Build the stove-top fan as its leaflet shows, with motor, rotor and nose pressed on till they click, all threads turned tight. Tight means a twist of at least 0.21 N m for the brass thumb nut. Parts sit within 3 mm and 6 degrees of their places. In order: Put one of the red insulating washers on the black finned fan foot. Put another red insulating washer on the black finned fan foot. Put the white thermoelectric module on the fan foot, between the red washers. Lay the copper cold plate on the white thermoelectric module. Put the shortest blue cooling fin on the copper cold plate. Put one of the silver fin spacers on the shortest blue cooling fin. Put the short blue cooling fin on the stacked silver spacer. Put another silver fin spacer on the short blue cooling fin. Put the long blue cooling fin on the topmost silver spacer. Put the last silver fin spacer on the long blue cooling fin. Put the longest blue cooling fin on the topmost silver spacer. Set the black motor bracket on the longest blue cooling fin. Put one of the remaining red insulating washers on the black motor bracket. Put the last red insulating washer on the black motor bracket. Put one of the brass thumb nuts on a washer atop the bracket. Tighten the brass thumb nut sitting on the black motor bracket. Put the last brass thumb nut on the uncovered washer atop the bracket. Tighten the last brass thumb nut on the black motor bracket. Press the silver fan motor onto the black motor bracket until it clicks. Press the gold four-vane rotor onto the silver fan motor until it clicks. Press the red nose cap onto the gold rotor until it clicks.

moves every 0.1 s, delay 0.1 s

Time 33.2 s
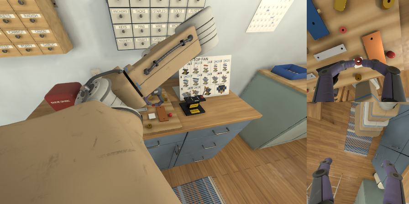C542 R582569217500600500457500590126t500426646i500574647e587498163 L501613366496600497598503480013t500516630i500487630e528515328 E565542

L552469508497534499500e499485486
L552469508499534498500e495485492
L552469507500532497500
L552470506501531496500
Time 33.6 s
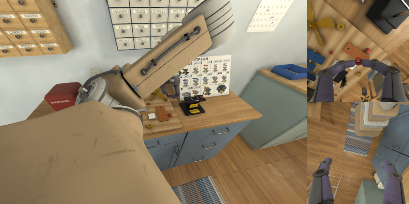C542 R582569217500600500457500590126t500426646i500574647e587498163 L525598370494600496574502432013t500516630i500487630e529509320 E565542

L552471506503530494500
L545480505502527494500
L533494503500523497500e493501515
L518506501499515499500e495503514
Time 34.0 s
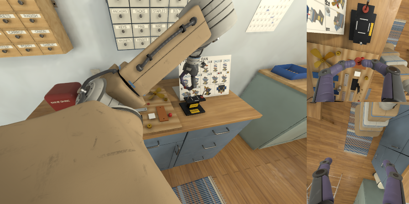C542 R582569217500600500457500590126t500426646i500574647e587498163 L545586373498600501541501409013t500516630i500487630e527507322 E565542

L507510500499507499500
L500509499
L499504499500500499500t500496498i500505499
hold
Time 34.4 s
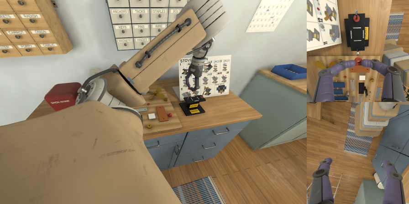C542 R581569217500600500457500590126t500426646i500574647e587498163 L552589373499600500523500403013t500516630i500487630e526509325 E565542

hold
hold
hold
hold
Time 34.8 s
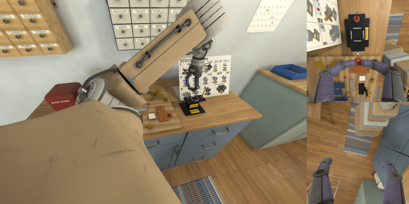C542 R582569217500600500457500590126t500426646i500574647e587498163 L552589373500600500523500403012t500516630i500486631e526509325 E565542

Lt500496498i500506497
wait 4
L498501497
hold
hold
hold
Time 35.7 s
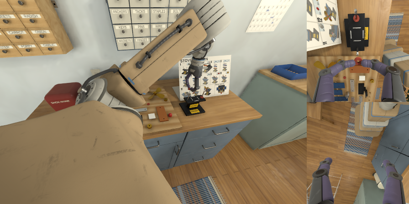C542 R582569217500600500457500590126t500426646i500574647e587498163 L552589373499600500523500403012t500516630i500486631e526509325 E565542

L499502499
L501503500
L502504500
L502505500501501500500
L503505500
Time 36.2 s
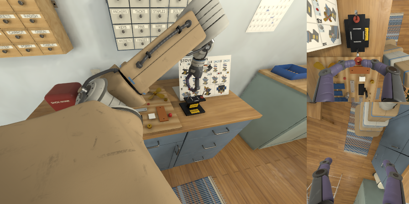C542 R582569217500600500457500590126t500426646i500574647e587498163 L553590373499600499523500403012t500516630i500486631e526510325 E565542

L502505500
L500505499
L499506498
L499506498
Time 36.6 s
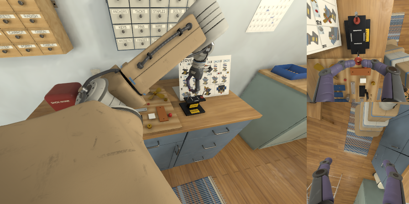C542 R582569217500600500457500590126t500426646i500574647e587498163 L554592374499600500522500403012t500516630i500486631e527511326 E565542

L499506499
L499506499
L498505498t500496499i500507496
L498502498
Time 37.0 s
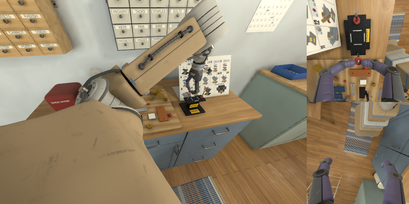C542 R582569217500600500457500590126t500426646i500574647e587498163 L554594374499600500522500403012t500516630i500486631e528513326 E565542

hold
hold
L499506499
L499512499
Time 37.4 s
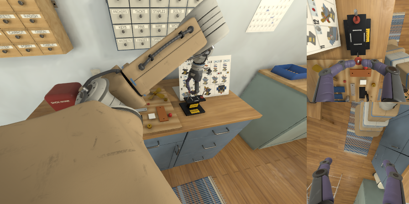C542 R582569217500600500457500590126t500426646i500574647e587498163 L554595374499600500522501403012t500516631i500487631e528513326 E565542

L499517499
L499519499
L499522498
L499521498
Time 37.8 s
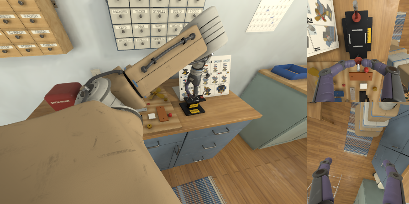C542 R582569217500600500457500590126t500426646i500574647e587498163 L554602374499600500522500403012t500516631i500487631e530517326 E565542

L498517499
L498513499
L499509498
L499506498
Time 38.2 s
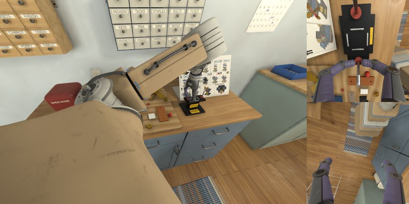C542 R581569217500600500457500590126t500426646i500574647e587498163 L554609374499600500522500403012t500516631i500487631e532521326 E565542

hold
L499501499
hold
hold
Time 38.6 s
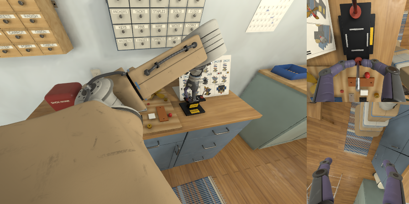C542 R582569217500600500457500590126t500426646i500574647e587498163 L554610374499600500522500403012t500516631i500487631e532522326 E565542

hold
Lt500498499i500503499
L499500499t500499500i500501500
Lt500502500i500498500
L499498499t500505500i500495500
L498495499t500511500i500489500
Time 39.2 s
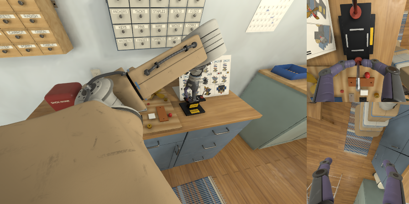C542 R582569217500600500457500590126t500426646i500574647e587498163 L554610374499600500522500403013t500516631i500487631e532522326 E565542

L498491498500498500500t500516501i500483500
L496489498498491502500t500512500
L491489499497483504500
L481489502498473504500
